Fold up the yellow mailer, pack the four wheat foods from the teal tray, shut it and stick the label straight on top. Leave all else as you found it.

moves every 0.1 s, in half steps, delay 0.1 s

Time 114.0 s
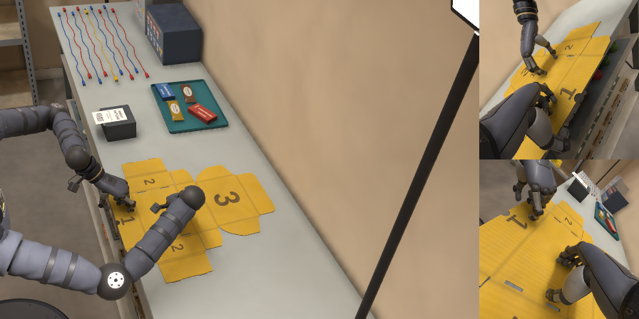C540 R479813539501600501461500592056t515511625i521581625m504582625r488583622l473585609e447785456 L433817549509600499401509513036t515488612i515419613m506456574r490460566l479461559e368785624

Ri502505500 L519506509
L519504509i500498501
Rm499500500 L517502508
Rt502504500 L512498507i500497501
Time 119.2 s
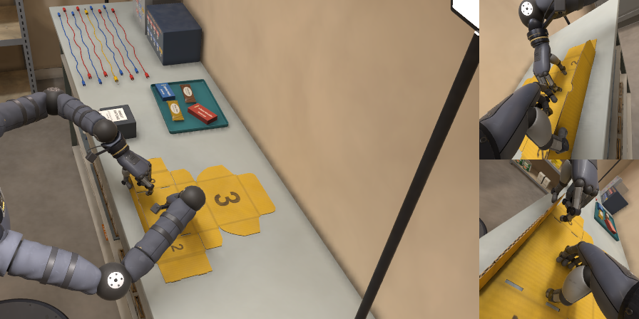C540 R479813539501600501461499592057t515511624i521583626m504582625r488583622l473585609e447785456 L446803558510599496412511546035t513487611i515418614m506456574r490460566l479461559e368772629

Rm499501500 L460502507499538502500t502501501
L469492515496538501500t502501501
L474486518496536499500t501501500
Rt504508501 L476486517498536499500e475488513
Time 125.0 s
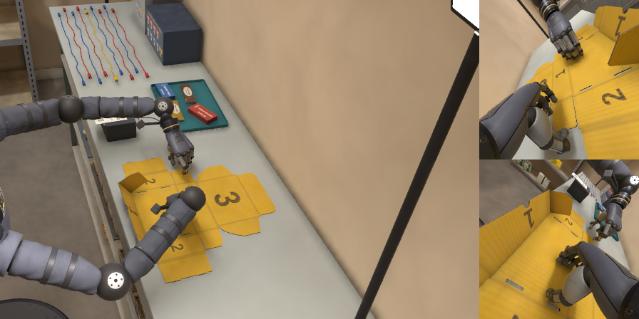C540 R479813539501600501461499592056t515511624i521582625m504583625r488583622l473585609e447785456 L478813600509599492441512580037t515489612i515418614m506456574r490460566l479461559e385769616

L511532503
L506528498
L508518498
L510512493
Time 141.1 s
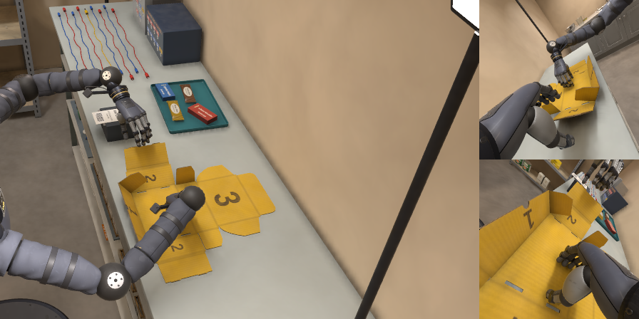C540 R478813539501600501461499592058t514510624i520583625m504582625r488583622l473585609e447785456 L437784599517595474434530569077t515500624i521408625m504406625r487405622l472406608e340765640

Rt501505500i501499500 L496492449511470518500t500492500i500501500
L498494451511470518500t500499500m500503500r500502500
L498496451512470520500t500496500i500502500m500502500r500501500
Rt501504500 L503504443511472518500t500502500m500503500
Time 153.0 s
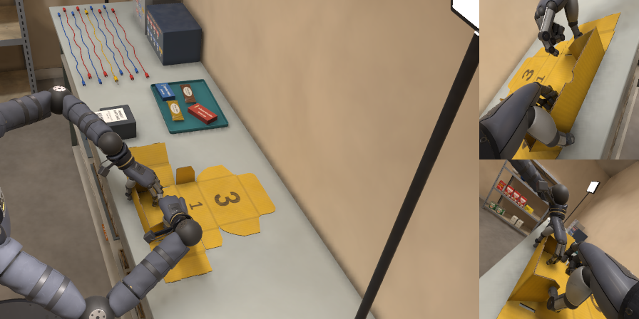C540 R472802530481587546467450580036t516512613i515582614m506543574r490540566l478539559e439797439 L451814561501600500402502522069t516497625i521412625m504414624r488418622l473416609e373769627

R565504471
R582506489
R586510503491504498500
R576518503479512493500
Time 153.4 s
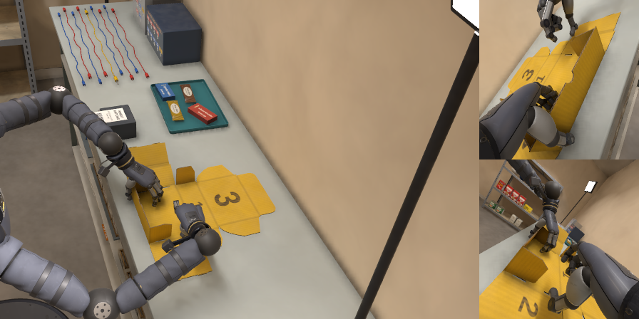C540 R487802526482587545468451581037t515511613i515582614m506543574r490540566l478539559e444790445 L451814561501600500402502522069t516497625i521412625m504414624r488418622l473416609e373769627

R567526502473518491500
R564532498470520490500
R564534498470520490500
R564536498470520488500
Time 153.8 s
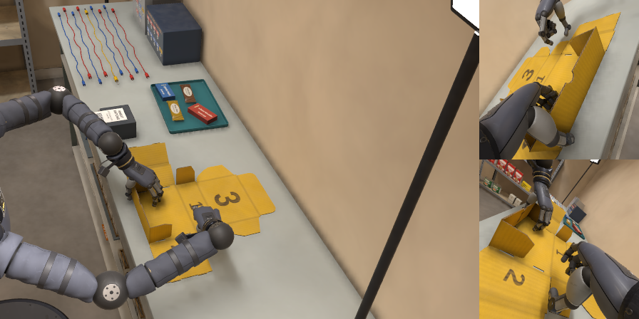C540 R501808524493596527477472593037t515511613i515582614m506543574r490540566l478539559e448783451 L451814561501600500402502522069t516497625i521412625m504414624r488418622l473416609e373769627

R558534500472518489500
R552530502477516492500
R536528502484512494500
R518532503
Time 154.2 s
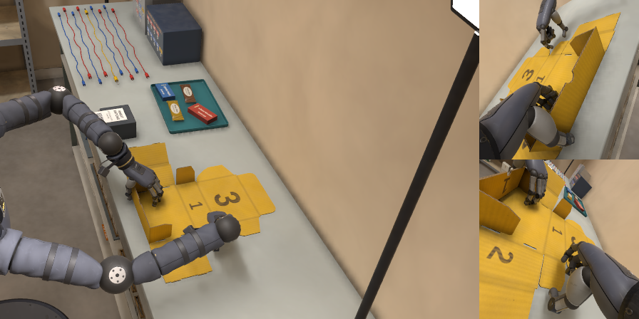C540 R510814524501599511487489599037t515511613i515582614m506543574r490540566l478539559e449777457 L451814561501600499402502522069t516497625i521412625m504414624r488418622l473416609e373769627

R507530504
R504524505
R503516510
R500516515e502498501
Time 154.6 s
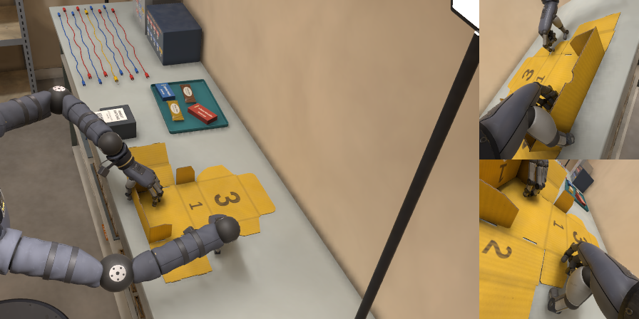C540 R511816524502599510487490599037t515511612i515582614m506543574r490540566l478539559e449778458 L451814561501600500402501522069t516497625i520412625m504413624r488418622l473416609e373769627

R499514517e502498501
R499514517e499504504
R498512515
R500510515
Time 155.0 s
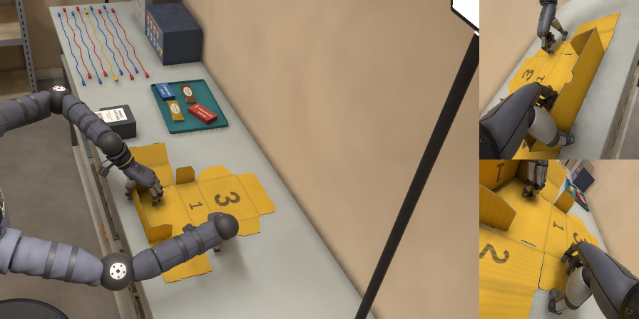C540 R510816526503600510487491599039t514509612i515582614m506543574r490540566l478539559e449777459 L451814560501600500402501522069t516497625i520412625m503414624r488418622l473416609e373769627

R501504512
R501494510t502503500
R500484508t503504500
R501474510t503505499
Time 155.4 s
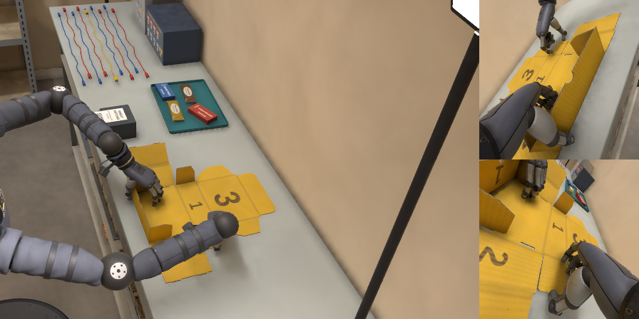C540 R510814527502600510487491599040t514509614i515582614m506543574r490540566l478539559e449777458 L451814560501600500402502522068t516497625i520413625m504414624r488418622l473416609e373769627

R499468517
R494466524t503505498
R494468529t503506498
R492474531
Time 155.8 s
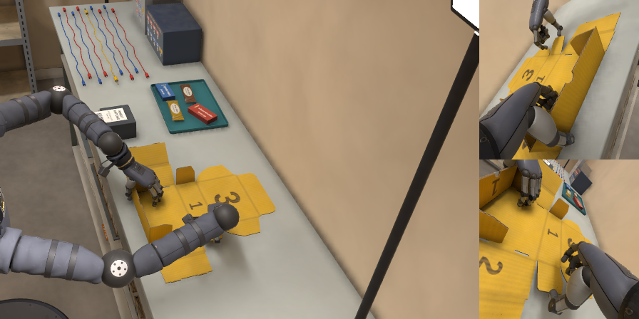C540 R509807529502599510487491599039t514509613i515582614m506543574r490540566l478539559e450774459 L451814560501600500402501522068t516497625i520413625m503414624r488418622l473416609e373769627

R490482532t503506498
R492492529t503506498
R494502524t503505498
hold
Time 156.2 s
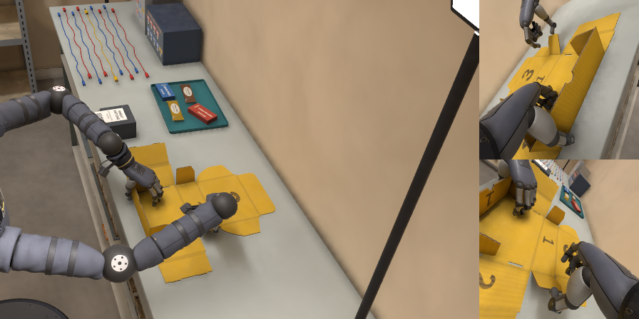C540 R507802533503599510487491599035t515513611i515582614m506543574r490540566l478539559e451772461 L451814561501600500402501522069t516497625i520412625m503414624r488418622l473416609e373769627

R501514510
Rt503501501
R502514508501500502500
R506518498t503501502
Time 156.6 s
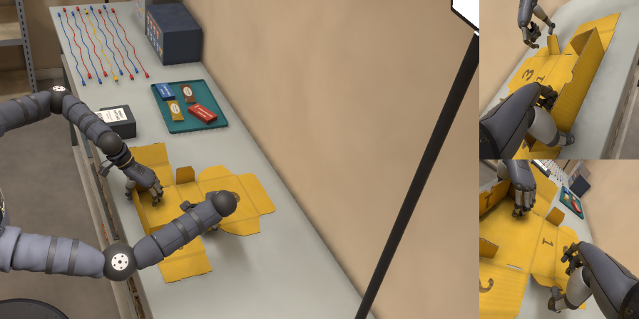C540 R507801533503600510487491599035t515513610i515582614m506543574r490540566l478539559e451772462 L451814561501600500402501522069t516497625i520412625m504414624r488418622l473416609e373769627

R512524482t503501502
R518532468505500503500t503501502
R521534463510500506500
R520534467517500508500t501501501
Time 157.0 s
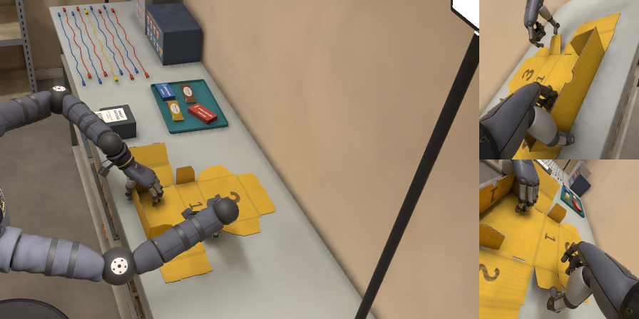C540 R509806527501599512487488598035t518513612i515582614m506543574r490540566l478539559e450774458 L451814561501600500402502522069t516497625i520412625m504414624r488418622l473416609e373769627

R515532479526498511500t498499500
R511534488531498514500
R507530496531498514500t498498500
R503524510522498510500t499499500
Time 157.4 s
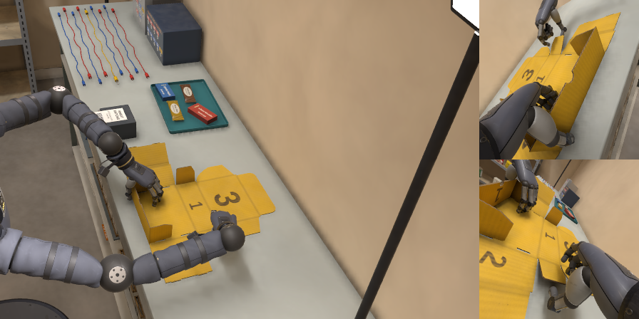C540 R510812525492594533488467593036t516512613i515582614m506543574r490540566l478539559e449778458 L451814561501600500402501522069t516497625i520412625m504414624r488418622l473416609e373769627

R495512526
R489494536503500503500
R491476534505500503500
R493464535509500504500
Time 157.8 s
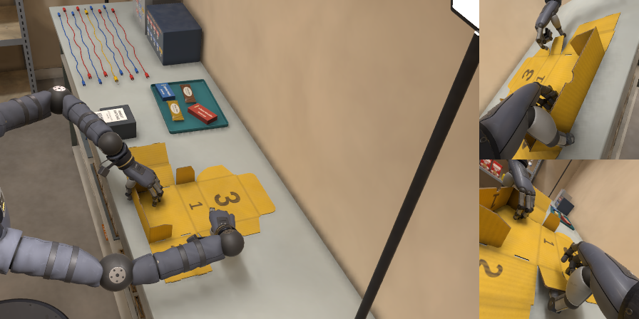C540 R508810531490592538488461591037t515511613i515582614m506543574r490540566l478539559e448780460 L451814561501600500402502522069t516497625i520412625m504414624r488418622l473416609e373769627

R491458540512500507500
R486464547514498506500
R482474555514498506500e497504513
R480492560512500507500t500501499
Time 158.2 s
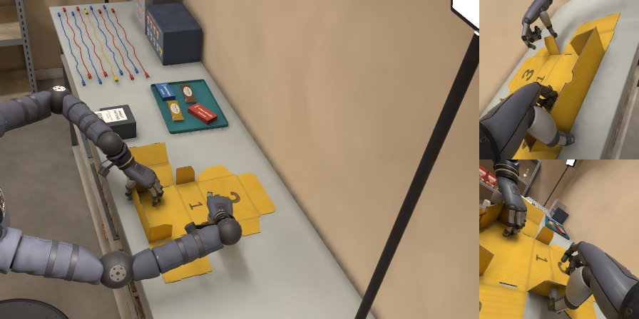C540 R504801540486587547489452587037t515511613i515582614m506543574r490540566l478539559e448780463 L451814561501600500402502522069t516497625i520412625m504414624r488418622l473416609e373769627

R480508560510500506500
R481528559507500504500
R484542552505500503500
R491550540
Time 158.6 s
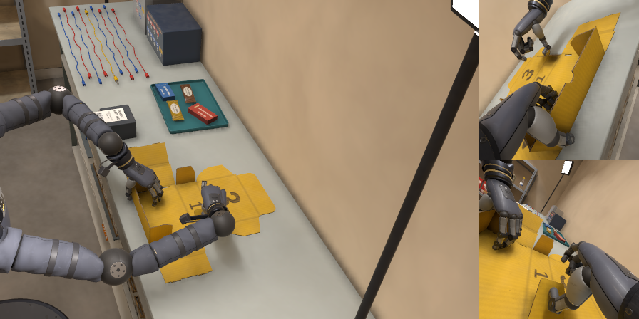C540 R498805553484584552490446584037t515511612i515582614m506543574r490540566l478539559e446784468 L451814561501600500402502522069t516497625i520412625m504414624r488418622l473416609e373769627

R497548526
R500536515
R502520508
Rt500499501
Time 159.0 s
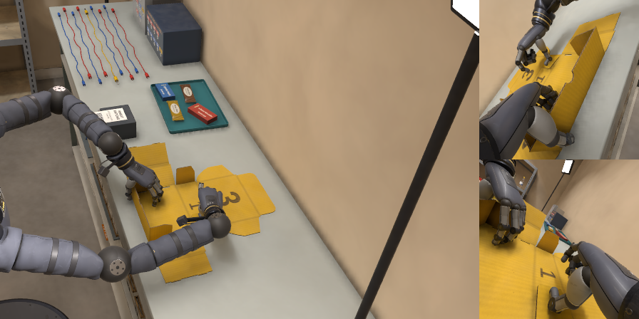C540 R497810556484584552490446584036t515512611i515582614m506543574r490540566l478539559e445786471 L451814561501600500402501522069t516497625i520412625m504414624r488418622l473416609e373769627

hold
Rt500499501i500499499
R506504498500498500500t501505496i501495494
R508490492499498498500t501505495
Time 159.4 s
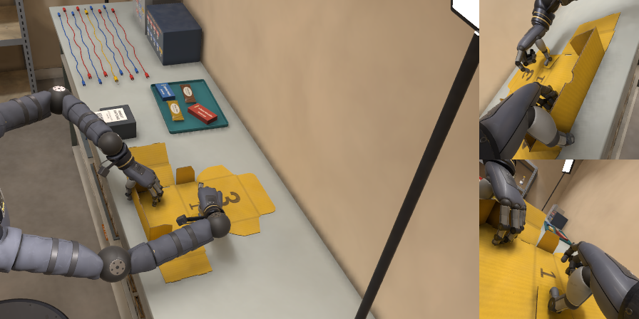C540 R497810556484584551490447584034t515513611i515580612m506543574r490540566l478539559e445786471 L451814561501600500402501522069t516497625i520412625m504414624r488418622l473416609e373769627

R512474482497496490500i501496496
R515464471493492483500t501503498i501497499
R516470462488490479500t500503499i500499499r500500499
R516480460483492476500t501506499i501496499m500500498r500500498l501500499
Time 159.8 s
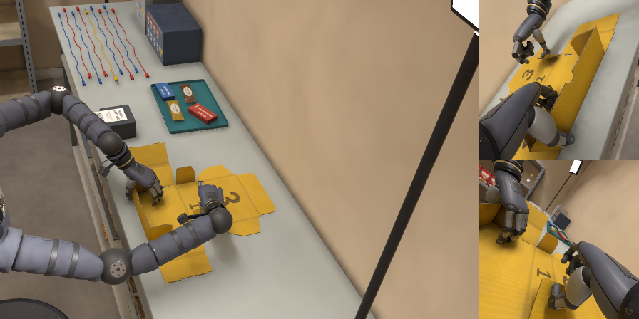C540 R499803550491588547480453586026t516519606i516576607m506543574r490540566l478539559e447783466 L451814561501600500402502522069t516497625i521412625m504414624r488418622l473416609e373769627

R519494464479492477500t501510498i501492497m500500497r500500497l501500497
R520504469477494477500t502514497i502487496m500500497r500500497
R520512476477494477500t501515496i502486495m500500497r500500497l500500498e510474485
R521518479476494480500t500497502i500498503m500500503r500500503l500499503e506476492
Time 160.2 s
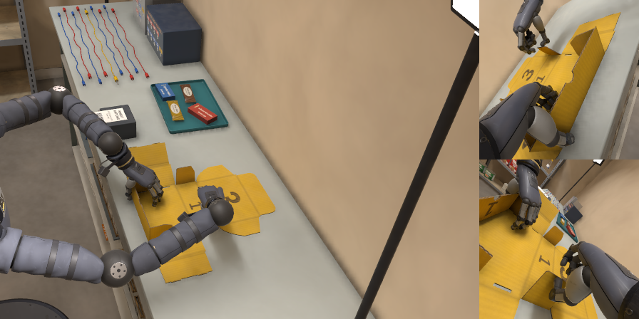C540 R502803542506595531469472591005t517533603i518563603m506543570r490540563l479540556e449778462 L451814561501600500402501522069t516497625i520412625m504414624r488418622l473416609e373769627

R522518483476496480500t500494503i499500504
R523520485476496480500t500494503i499499504l500500503
R521518486478496481500t500501501i500496501
R520516488481496485500t500504500i500495500
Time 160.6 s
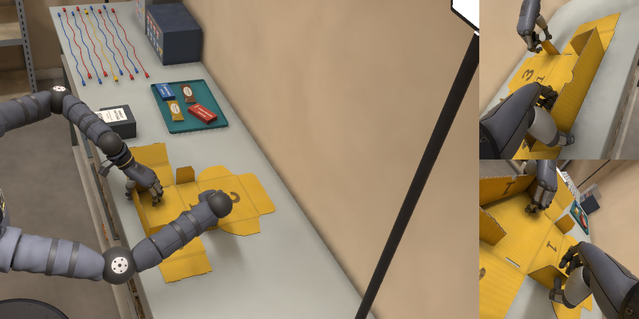C540 R506806537519597515463493593009t517528606i518562608m506543574r490540566l479539560e450775462 L451814561501600500402502522069t516497625i520412625m504414624r488418622l473416609e373769627

R514514492487498489500t500504500i500495500
Rt500504500i500495500
Rt500504500i500495500
Ri501495500
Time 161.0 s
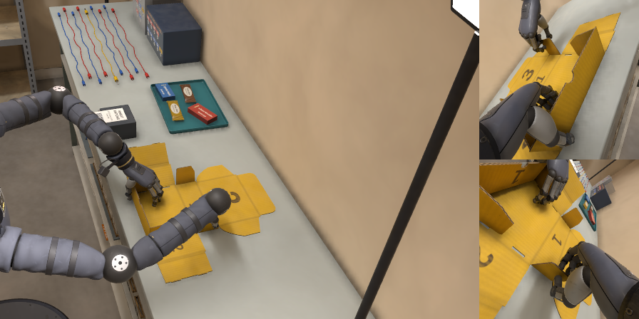C540 R508807536524597510462500593002t517533607i518556608m506543574r490540566l479539560e450774462 L451814561501600500402502522069t516497625i520412625m504414624r488418622l473416609e373769627

Rt500503500i501495500
Rt501503498i501496497m500500499r500500499l500500499
Rt502509494i502491493m500500497r500500497l500500497
Rt502515491i503488490l501500497
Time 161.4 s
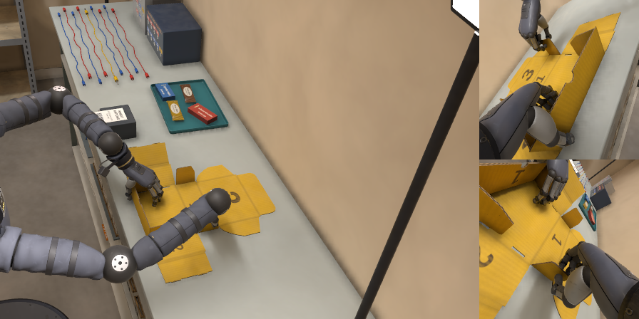C540 R508807536524597510462500593000t518535606i520551607m506544574r490540566l478539559e450774462 L451814561501600500402502522069t516497625i520412625m504414624r488418622l473416609e373769627

Rm500500497r500500497
Rt502516491i503487492m500500497r500500497l501501498
Rm500500497r500500497l501500498
Rm500500497r500500497l500500498
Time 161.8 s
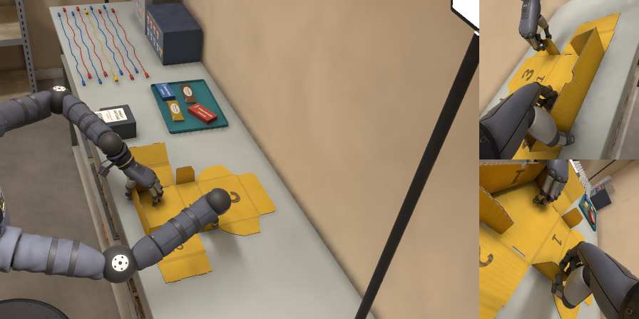C540 R508807536524597510462500593000t518536606i520550606m506545570r490540562l479540555e450774462 L451814561501600500402502522069t516497625i520412625m504414624r488418622l473416609e373769627

Rm500500497r500500497l500500498
hold
Rm500500497r500501497l500501498
R504506501
Rm500500497l500501498
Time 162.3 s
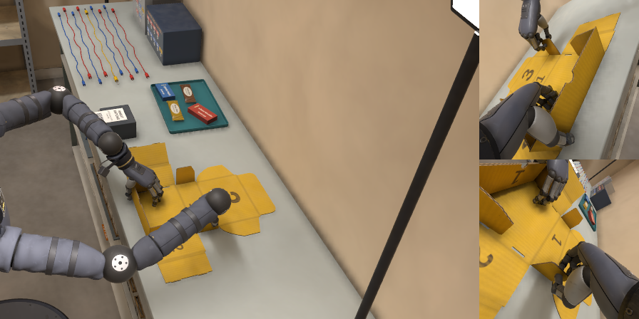C540 R508807536524597510462500592000t518536606i519550606m506545567r491540558l479540553e450774462 L451814561501600500402502522069t516497625i520412625m504414624r488418622l473416609e373769627

Rm500500497r499501499
hold
R504506501
R504504501499500498500m500500499r500502499l500501499
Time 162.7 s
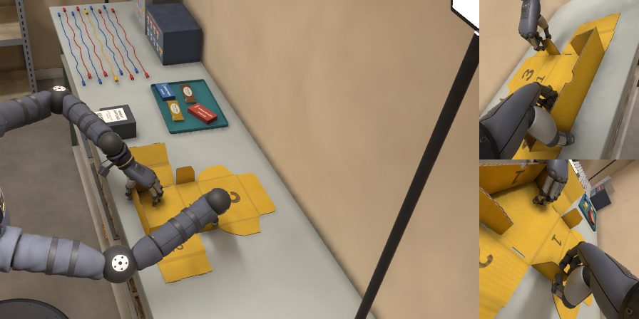C540 R508807536524597510462500593000t518536606i519550606m506545564r490541557l478541551e450774462 L451814561501600500402502522069t516497625i520412625m504414624r488418622l473416609e373769627

R498502499504500491500
R492498494508500483500
R485494490511500474500
R478494490512500470500
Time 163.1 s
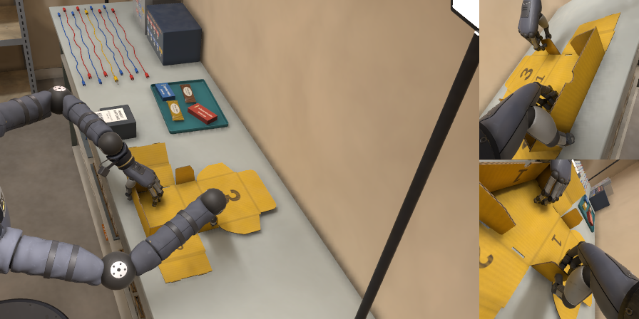C540 R507806536531594513462500592000t518536606i519550607m506545563r490543556l478542550e449777457 L451814561501600499402502522069t516497625i521412625m504414624r488418622l473416609e373769627

R474496489514500469500
R472498489514500469500
R470500488513500471500e479524433
R467504486510500476500
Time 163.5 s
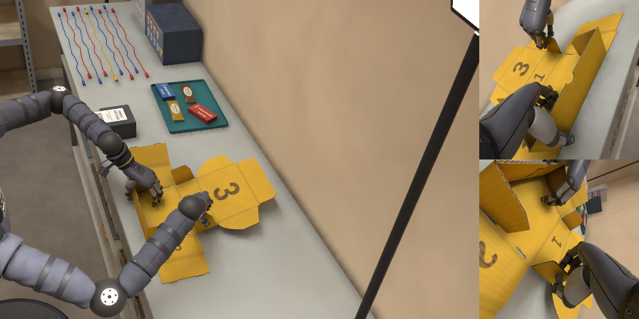C540 R501803533554581522462500593000t518537606i519551607m506545563r490543556l478542550e444786438 L451814560501600499403502522068t516497625i521413625m504414624r488418622l473416609e373769627

R467510486509500479500
R467516486507498481500
R468522488506498486500t503518490i504485489
R468528490505500488500
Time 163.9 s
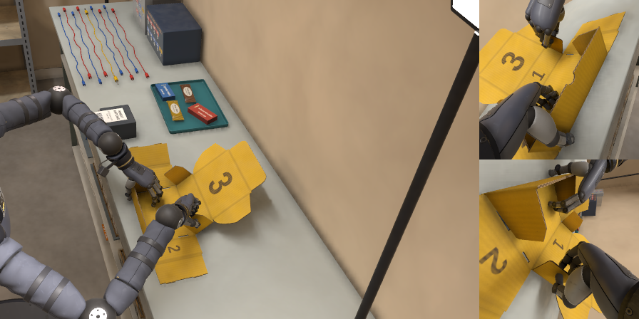C540 R495802530566570527462500592000t517537606i519551607m506545563r490543556l478542550e440789428 L450814560501600499403502522068t516497625i521413625m504414624r488418622l473416609e373769627

R472534489506500490500
R476538490504500491500
R479544493502500491500
R484548496502498493500
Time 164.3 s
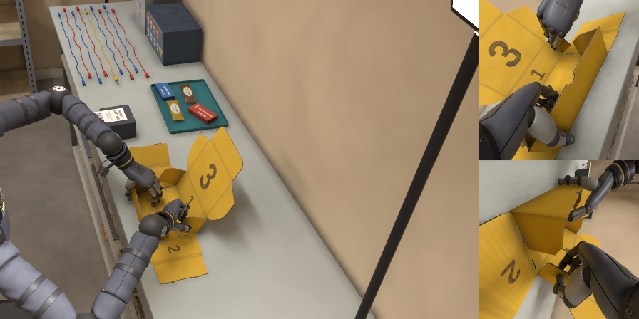C540 R489804528572563529462500593000t514537607i519551608m506546562r490543556l478542550e436792423 L450814560501600499403501522068t516497625i521413625m504414624r488418622l473416609e373769627

R493550498 Li500499500m500500501
R504552499
R509554504
R514556504
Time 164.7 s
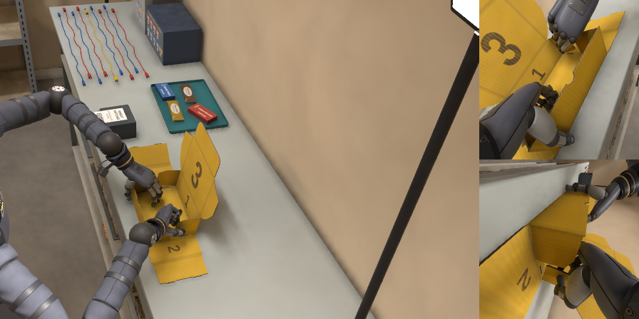C540 R485808527576557532462499592000t513536607i519549607m506546560r490543556l478542550e432795419 L450814560501600500402501522070t516497625i521411625m504412624r488418622l473416609e373769627

R516552506
R518544505
hold
hold
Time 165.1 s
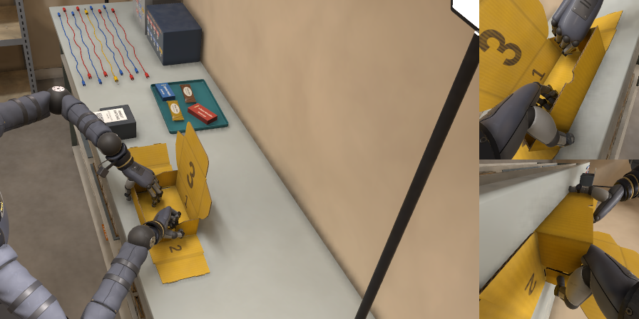C540 R485810527576557531462500592000t512535607i520549607m507545559r490543556l478542550e432796419 L450814560501600500402501522071t516496625i521410625m504411624r488418622l473416609e373769626

L501530504
L501520504t499501500i500500501m500500501r500496500l500497500
L499506504t499503500i500498501m500497501r500491500l500493500
L499490502t500504500i500497501m500496501r500488500l500492499
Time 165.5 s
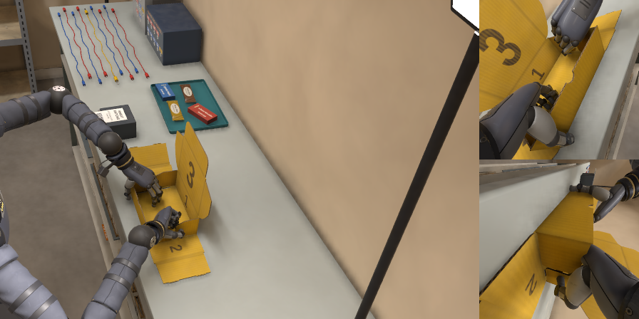C540 R485810527575558531462499592000t512535607i520549607m507545559r490543556l478542550e432796419 L450814560499600501402499522073t515497625i521408625m504409624r487416622l472414609e373768626

L496464499e506470500
L495438497i500499500l500496498e505458503
L493428496e503458503
L493430496t500497500i500502500m500504500r500504500l500501500e501462504
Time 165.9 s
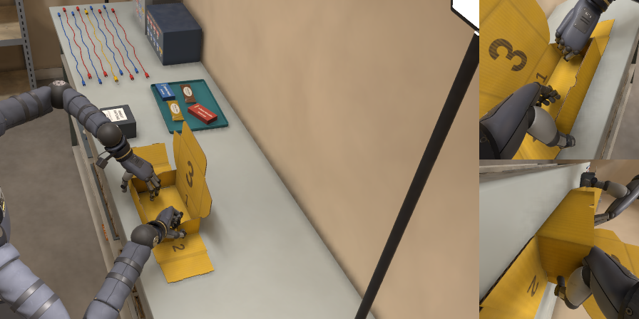C540 R486811528574559531462500592000t512535607i520549607m507545559r490543556l478542550e432795420 L447802560495600501403495522079t515501625i521406626m504406625r487406622l473408608e374761627

L492432500t500496500i500503500
L490436509500504500500i500503500
L488452524501516496500t500501500i500499500m501500500
L484472540502530491500t500495500i500501500m500502500
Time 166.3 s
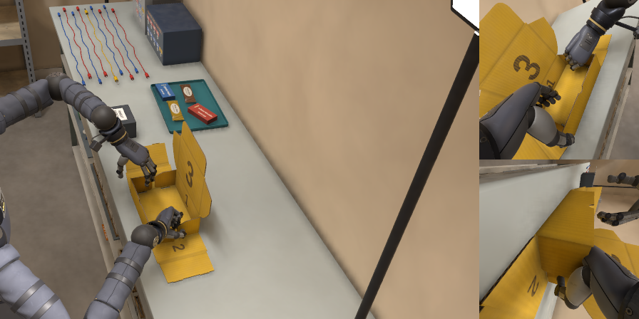C540 R486811527574559531462499592000t512535607i520549607m507545558r490543556l478542550e432796420 L444789561496600501403496524072t516497625i521409626m504410625r487410622l473412609e374756628

L481482551501536489500t500498500i500502500m500501500
L480484555501536489500t500495500i500502500m500502500
L480486555501536489500t499501500m500499500
L482486555501536489500m500499500
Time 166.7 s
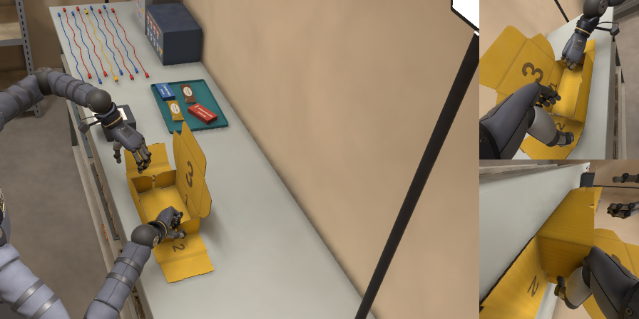C540 R486811528574559531462500592000t512535607i520549607m507545558r490543556l478542550e432796420 L438783572507600502414504551068t515494625i521410626m504411625r487410622l473412609e358757636

L483486557501536489500
L485488556502538491500e445502518
L487492556501538489500
L492498558501536489500
